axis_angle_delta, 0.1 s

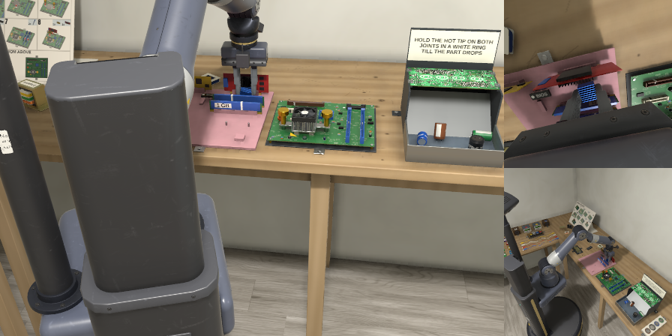R 586 -243 841, 0 0 -100, -28 -96 0, 29. Base. Camera -712 -55 1469, 82 -12 -55, -17 -98 -3

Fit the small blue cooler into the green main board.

position: -1.2 -1.7 2.4; rotation: 0.02 0.02 -1.00 8.6; gripper: 1.8
base: 0.0 0.0 0.0
